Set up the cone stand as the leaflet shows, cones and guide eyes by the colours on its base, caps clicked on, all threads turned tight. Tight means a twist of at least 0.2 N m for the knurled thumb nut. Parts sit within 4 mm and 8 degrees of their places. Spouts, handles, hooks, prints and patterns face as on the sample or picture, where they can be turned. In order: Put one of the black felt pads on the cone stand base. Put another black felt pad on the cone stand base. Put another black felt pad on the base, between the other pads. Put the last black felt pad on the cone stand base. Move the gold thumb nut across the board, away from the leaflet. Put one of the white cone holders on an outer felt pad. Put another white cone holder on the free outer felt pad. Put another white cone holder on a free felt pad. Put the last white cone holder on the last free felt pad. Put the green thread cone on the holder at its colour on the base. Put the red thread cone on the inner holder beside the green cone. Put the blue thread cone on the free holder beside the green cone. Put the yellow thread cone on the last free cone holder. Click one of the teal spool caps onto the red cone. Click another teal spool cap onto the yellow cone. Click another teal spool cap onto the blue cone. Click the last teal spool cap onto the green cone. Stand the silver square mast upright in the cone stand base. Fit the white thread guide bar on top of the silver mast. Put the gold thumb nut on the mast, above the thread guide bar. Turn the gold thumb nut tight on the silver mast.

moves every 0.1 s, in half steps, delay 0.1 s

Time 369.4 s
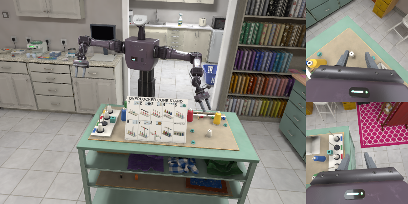C528 R365668658496582443400500507046e351624769 L613706599544576453426500432051e595635706

L542594490493486496500
L523604497496492496500
L508600500
L501588501497500500500
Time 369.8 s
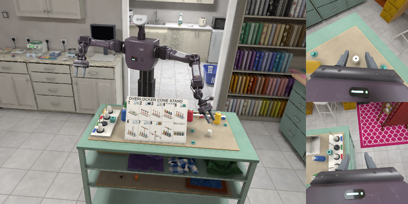C528 R365668658496582443400500507046e351624769 L618726598548574454431500428051e589639698

L499562501499500501500
L497534503
L496514502
L497502503
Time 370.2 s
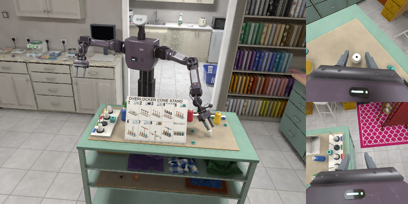C528 R365668658496582443400500507046e351624769 L618736598548574453431499428051e586643695

hold
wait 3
L497498503
L493496504
hold
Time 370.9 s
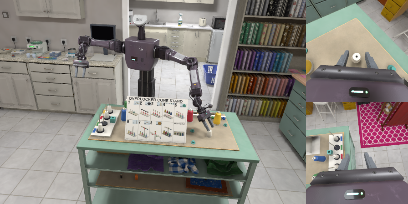C528 R365668658496582443400500507046e351624769 L618736598548574453431499428051e586643695

hold
hold
L497504503
L497512503
